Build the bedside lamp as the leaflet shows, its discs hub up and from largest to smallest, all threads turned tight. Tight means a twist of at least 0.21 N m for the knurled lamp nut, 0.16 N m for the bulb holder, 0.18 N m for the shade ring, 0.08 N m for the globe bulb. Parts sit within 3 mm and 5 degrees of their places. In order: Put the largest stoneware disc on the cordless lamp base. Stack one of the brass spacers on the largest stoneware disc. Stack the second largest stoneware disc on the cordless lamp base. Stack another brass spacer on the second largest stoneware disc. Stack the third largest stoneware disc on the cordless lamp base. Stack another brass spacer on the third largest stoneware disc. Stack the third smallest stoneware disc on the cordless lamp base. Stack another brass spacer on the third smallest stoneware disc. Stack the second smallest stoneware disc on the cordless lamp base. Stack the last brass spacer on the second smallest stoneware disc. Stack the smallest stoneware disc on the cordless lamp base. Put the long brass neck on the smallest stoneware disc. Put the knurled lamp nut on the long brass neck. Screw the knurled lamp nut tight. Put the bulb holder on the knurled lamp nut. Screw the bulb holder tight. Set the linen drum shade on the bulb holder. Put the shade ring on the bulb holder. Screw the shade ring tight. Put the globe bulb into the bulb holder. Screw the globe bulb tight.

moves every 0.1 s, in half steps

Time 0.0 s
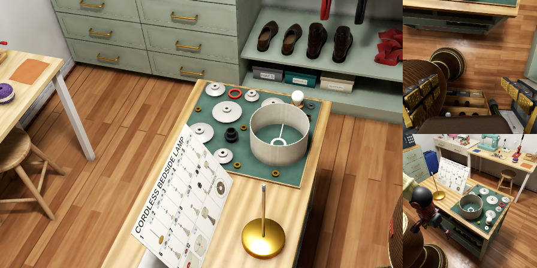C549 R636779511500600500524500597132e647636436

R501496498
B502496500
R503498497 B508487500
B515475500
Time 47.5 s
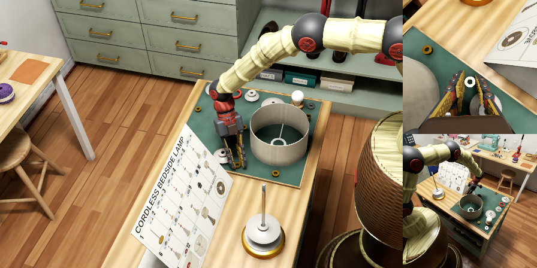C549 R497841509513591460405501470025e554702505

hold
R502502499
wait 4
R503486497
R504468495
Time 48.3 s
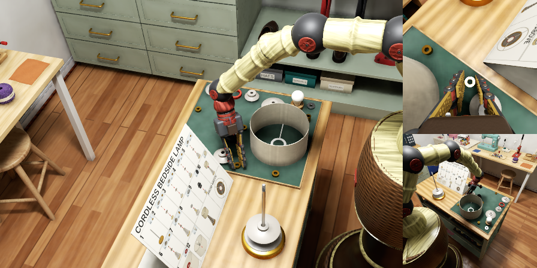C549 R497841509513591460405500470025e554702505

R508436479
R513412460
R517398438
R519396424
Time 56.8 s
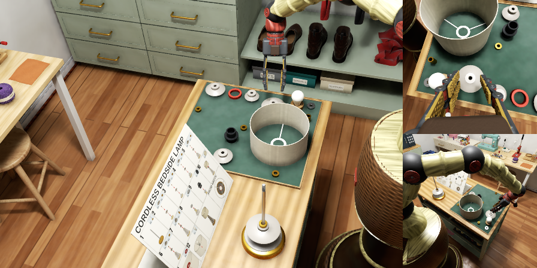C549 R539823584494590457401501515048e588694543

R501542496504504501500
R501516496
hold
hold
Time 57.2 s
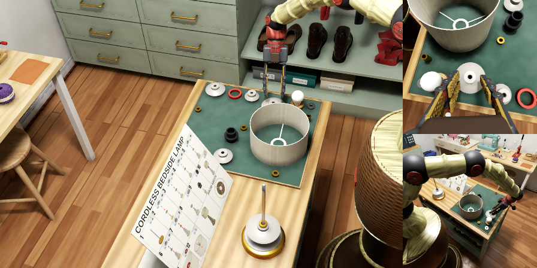C549 R539829583493591458401500517048e587697544

hold
R501498498
R501498496
R499498496
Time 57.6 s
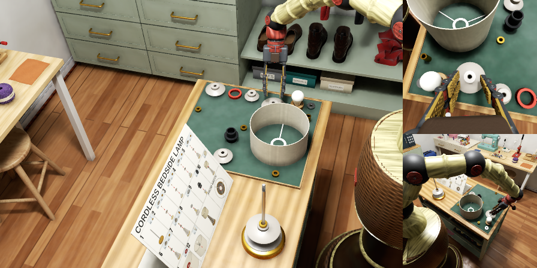C549 R539829583493591459401500517048e587697544

hold
R501496496
hold
hold
R503514490
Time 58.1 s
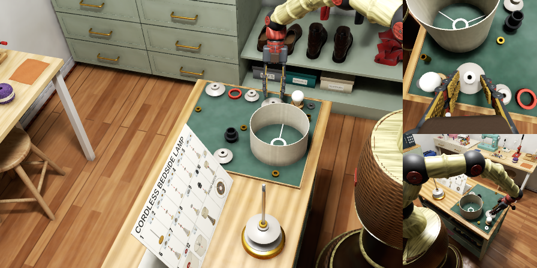C549 R539829583493591459401500517048e587697544

R502532484
R501540480
R498532485
R499516489
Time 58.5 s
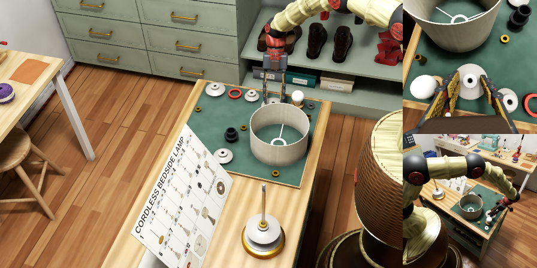C549 R539836581493591458401500517048e586701544

R502502494
hold
Re499516502
hold
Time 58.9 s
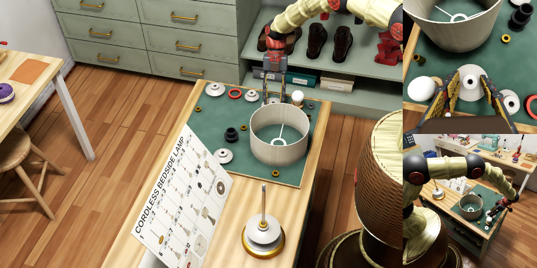C549 R539837580493591459401500517048e586701544

R501496498500500500476
hold
hold
hold
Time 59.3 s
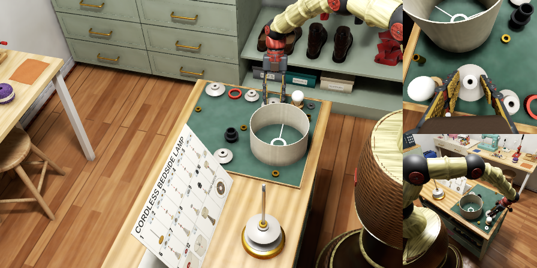C549 R539837580493591458401501517047e586702544

hold
hold
hold
hold
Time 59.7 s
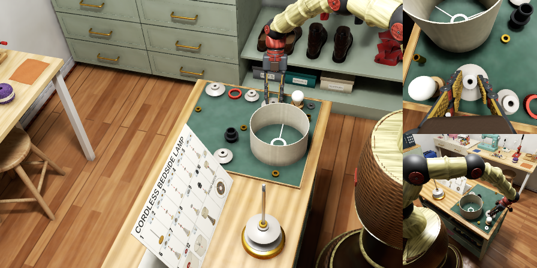C549 R539837580493591459401501517035e586702544

hold
hold
hold
hold
R499484498
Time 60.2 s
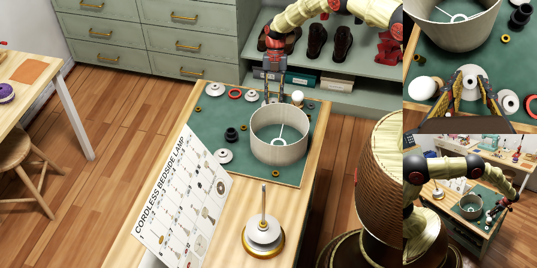C549 R539837580494591458401501517034e586702544

R495462496
R488424499
R484394498
R480374490
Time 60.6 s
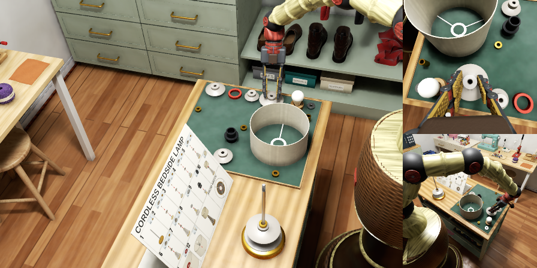C549 R537827580493591459401500517034e587693540

R478374473
R476380452
R478390430
R482406408
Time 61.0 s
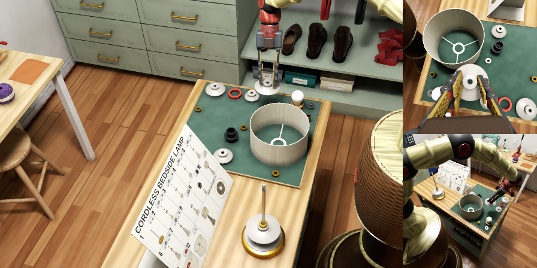C549 R531801572493591459401500517034e588677530

R483422394e510444432
R486438382e511452430
R488448377e513456429
R488450377e513458429
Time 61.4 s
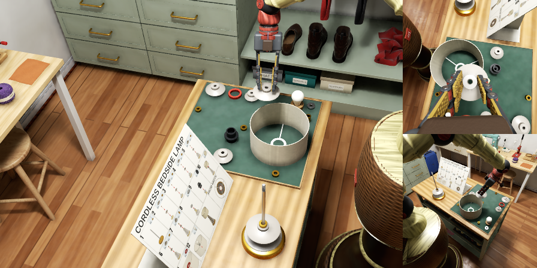C549 R527787549493591459401500517034e592664513

R488450377
R490450377
R491452375
R489452375
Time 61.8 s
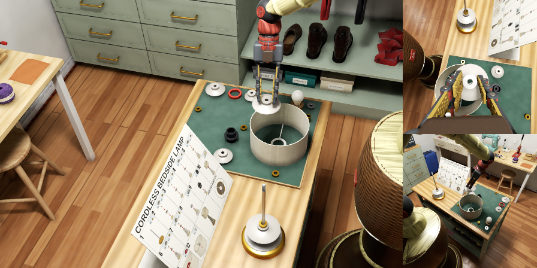C549 R524778524493591459401500517034e597655497

R489452375
R488450377
R488450377
R488450378
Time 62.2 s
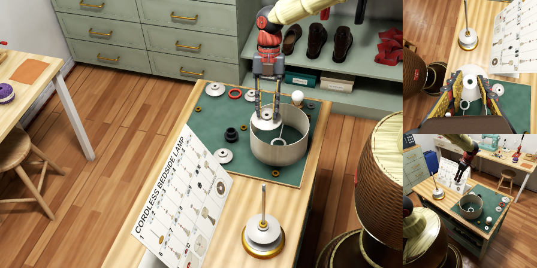C549 R522770501493591460401500517034e604648483

R489452379
R489452379
R489452381
R489460395
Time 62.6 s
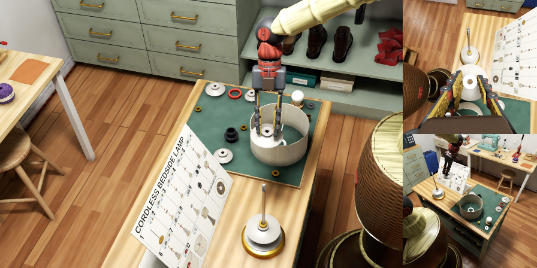C549 R518760473493591460401500517034e611644474

R490470414
R494482440496498499500
R495490464
R498496485
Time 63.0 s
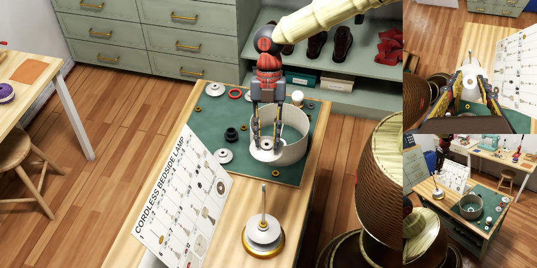C549 R516756459494591459401500516034e612643471

hold
hold
hold
hold
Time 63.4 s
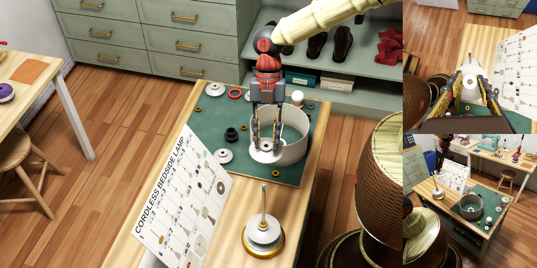C549 R516756459493591458401500516034e612643471

hold
R503496503
R505494505
hold
hold
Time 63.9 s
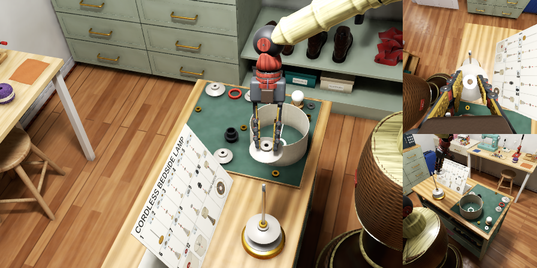C549 R516756459493591458401500516034e612643471

hold
R500498485
R497498466
R493498442
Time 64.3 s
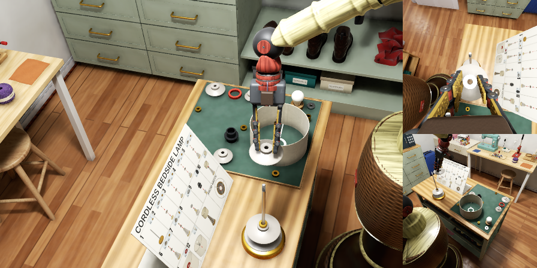C549 R516756456494591458401501516034e612643470

R488498424
R488498416
R488500422
R492506444
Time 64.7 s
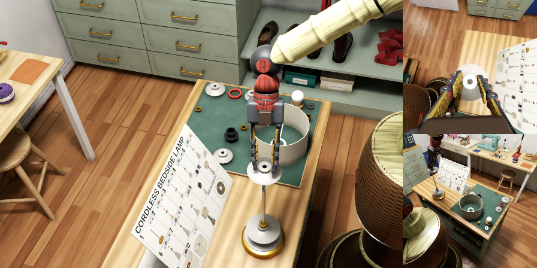C549 R513757439494591459401501516034e610643467

R496514470
R501522490
R502528501
R503542503
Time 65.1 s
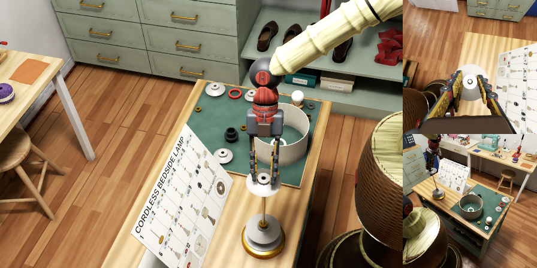C549 R512762435494591458401500516034e607645466

R501556502
R501578502
R501596502
R501606502
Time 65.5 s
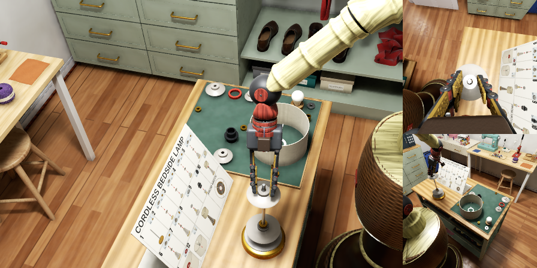C549 R512778435494591458401501516034e599650466

R501606502
R501606502
R501602502
R501588502499502502500
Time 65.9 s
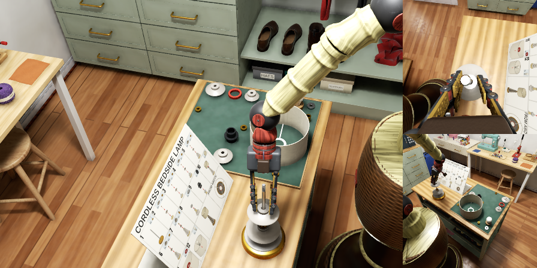C549 R512801435494591458401501516034e587660465

R501568502
R501542502
R499522502
R499506502
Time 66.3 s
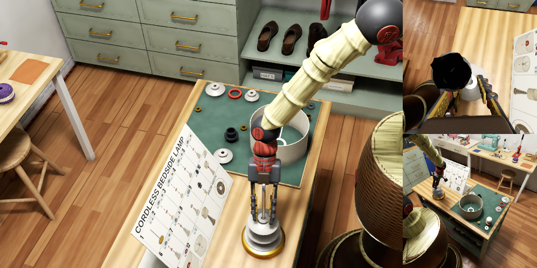C549 R512812435493591458401501517034e581667465

R499500502501500502513
hold
R499498502
hold
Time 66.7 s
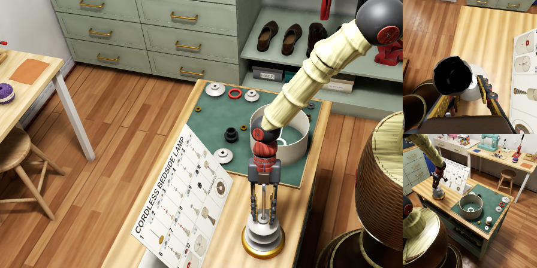C549 R512813435493591459401500517036e581667465

hold
hold
hold
hold
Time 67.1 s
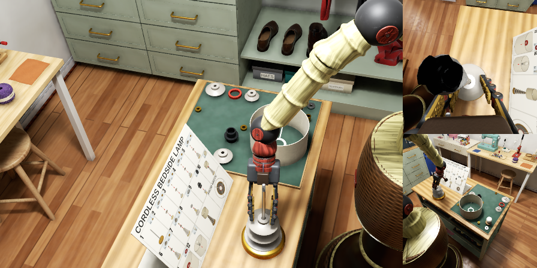C549 R511813435493591459401500517047e581667465

hold
hold
R506490516
R507482535
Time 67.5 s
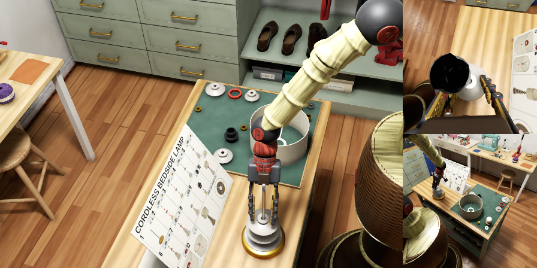C549 R512813435493591459401500517047e582666466

R507472566500504500500
R502470592500508500500
R488482613500518500500
R473500621500526500491
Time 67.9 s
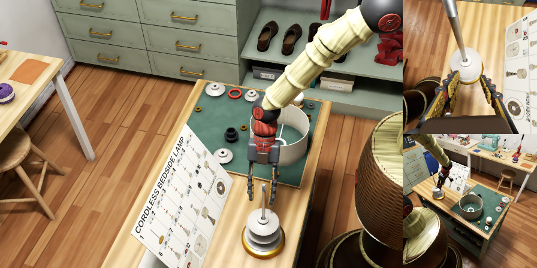C549 R512808453490591459403500523047e585664473

R462512624501532498500
R459516626501534498500
R459518626502534501500
R461518626502534501500
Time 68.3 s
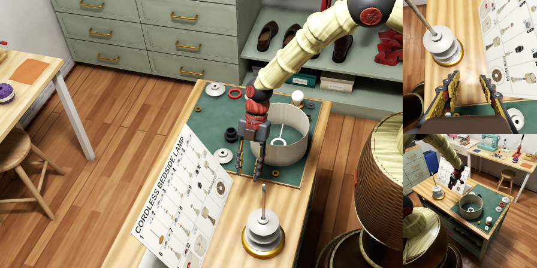C549 R504811479482590461410501544044e581668484

R461516626502536501500
R459516628502536501500
R459518628502536501500
R459518628502536501500
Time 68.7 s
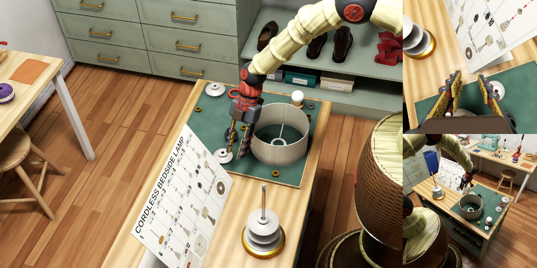C549 R497815501474590466422501562038e577674496

R459518628502536501500
R459516628502536501500
R459516626502536501500
R459516626504536501500
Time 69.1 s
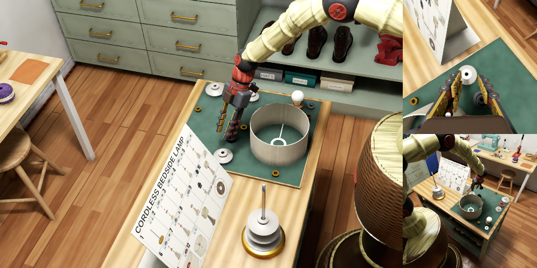C549 R487819531466591474442501581038e573681508

R459516626504536501500
R459516626502536501500
R458516623502536501500
R458518623502536501500
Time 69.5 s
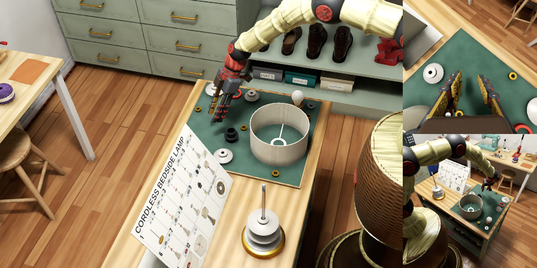C549 R479823557461591484464501593038e568690519

R460516624502536501500
R462518618502534501500
R464524596503528503500
R467530568503520503500
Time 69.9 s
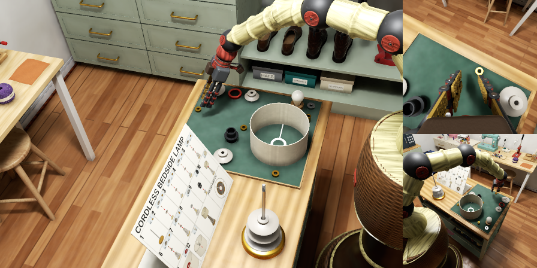C549 R471828581459591493485501599038e564702530

R474530534502512501500
R482522512502506501500
R492512498
hold
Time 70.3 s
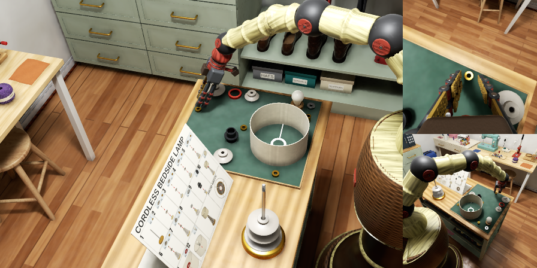C549 R467834586458591495491501600038e561709532

hold
hold
hold
R499496496
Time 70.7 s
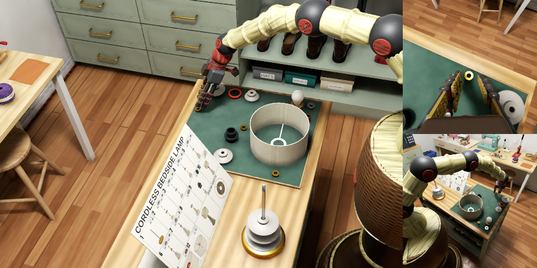C549 R467834586458591496491500600038e561709532

R500496494
hold
hold
hold
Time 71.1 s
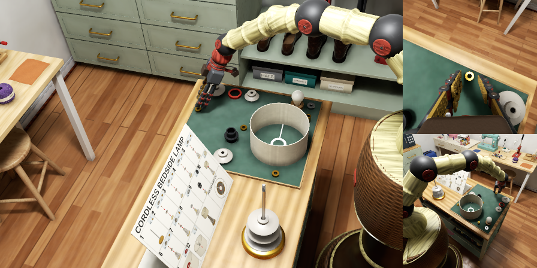C549 R467834585458591496491500600038e561709532

R497504497
R491514495
R486528492
R483530493
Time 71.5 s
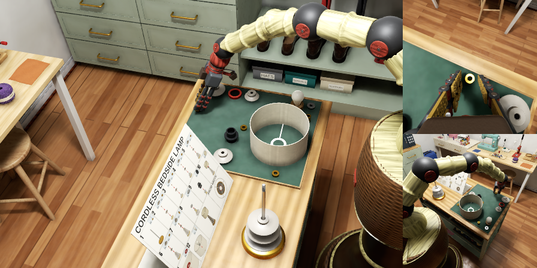C549 R465838585458591496491500600038e560712532

R487526494
R492514498
R499504498
hold
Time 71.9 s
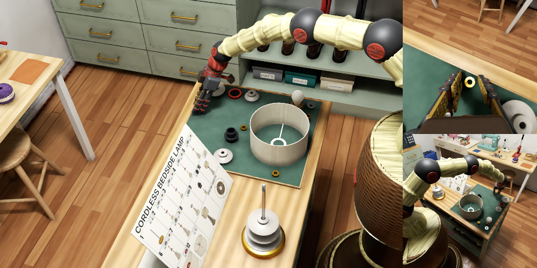C549 R463841585458591496491500600038e558716532

hold
R501500496500500500482
hold
hold
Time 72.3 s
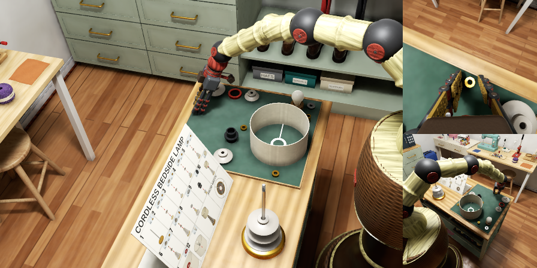C549 R463841585458591495490501600037e558717532

hold
hold
hold
hold
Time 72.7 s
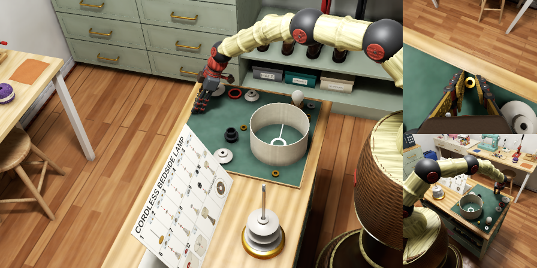C549 R463841584458591495490501600025e558717532

hold
R502500499502502501493
R502500499502500501504
hold
hold
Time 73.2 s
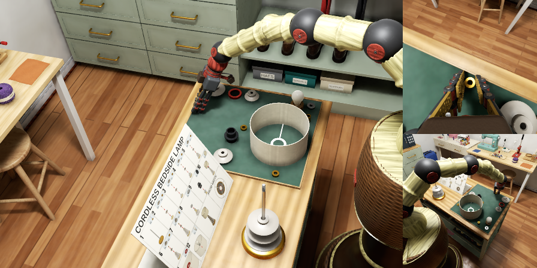C549 R463841585458591496491500600025e558717532

hold
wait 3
R503482497
R505464491
R511440468500494500500
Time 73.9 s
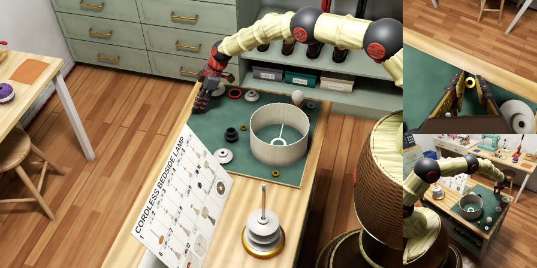C549 R463839584458591496491500600025e559714531

R521428437500488500500
R531428409500480500500
R538434390500476500500
R538438382498474499500
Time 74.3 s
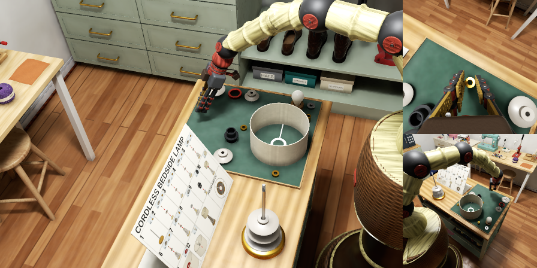C549 R468826568458590492479499598025e563697523

R538438382498472499500
R538438382499472498500
R540438382498474499500
R541436381498472499500
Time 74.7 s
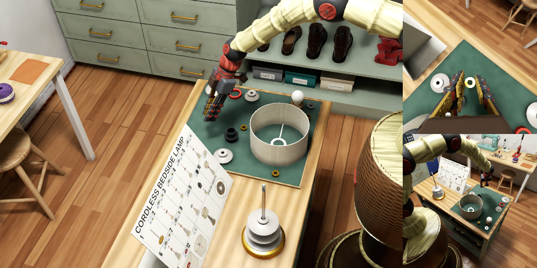C549 R476814544460591485462499592025e570681510

R541436381498472499500
R539436380499472498500
R541438381499474498500
R540438382498474499500
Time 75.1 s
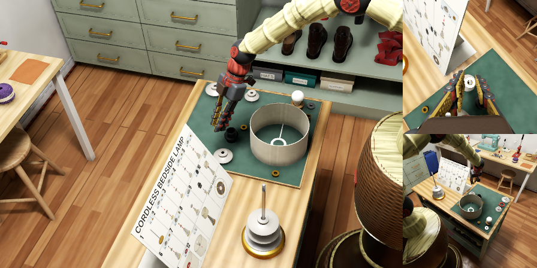C549 R483803523464591478447499585025e578668498

R540438382498472499500
R540438382498472499500
R540436384498472499500
R540438384498472499500
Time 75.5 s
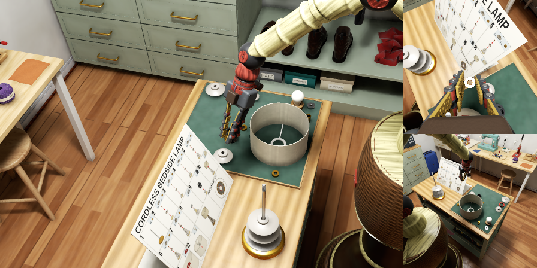C549 R491790496469591472431499572025e588658486

R540436384499472498500
R542436383499474498500
R542436385498474499500
R542438385498474499500
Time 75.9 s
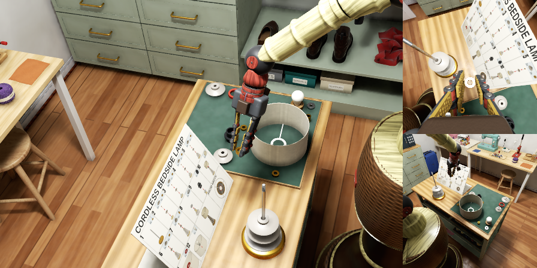C549 R499777472475591467419499559025e599651475

R542438385498472499500
R541436387498472499500
R538438390496474499500
R538448400496478499500
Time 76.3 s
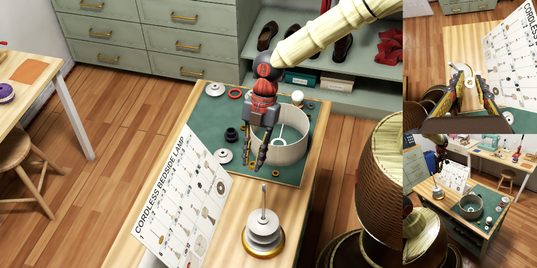C549 R507766449481591463410499543025e608645468

R531460415498482499500
R523474440498490499500
R514486462
R507494483
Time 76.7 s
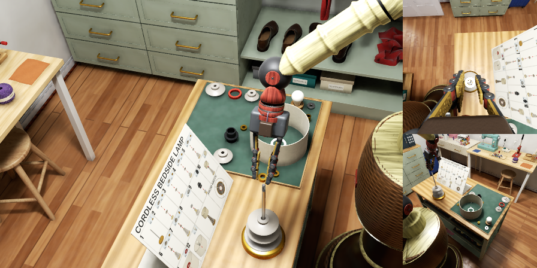C549 R511761435485591461407500536025e612644465

hold
hold
hold
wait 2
R505494504
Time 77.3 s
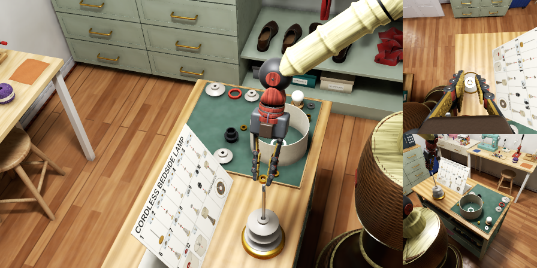C549 R511761434485591460407500536025e612644465

R505494505
hold
hold
hold
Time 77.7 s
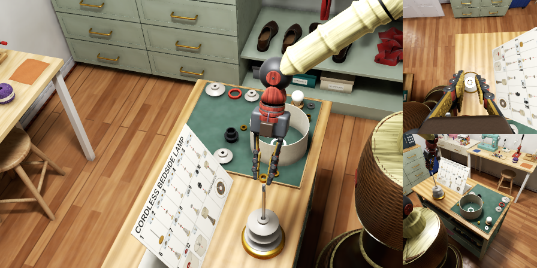C549 R511760435485591460407500536025e613643465

R504510501
R504522499
R504532499
R502534501
